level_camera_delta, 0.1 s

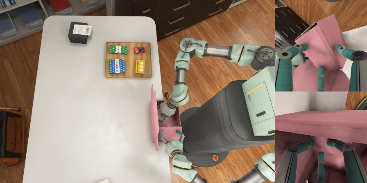R 225 1216 307, -30 93 -22, 86 17 -48, 36, tips 0 -26 147, 23 13 146, -22 13 147. L 262 1136 177, -4 73 69, 4 69 -73, 85, tips 0 50 147, 43 -24 146, -44 -26 146. Base. Camera 2100, 7 93 36, 100 -8 0

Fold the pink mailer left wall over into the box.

R502511501500500500518t500500500i521515505m500500499 L498520509466500499501t500500500i500499501m501500500 B500500500
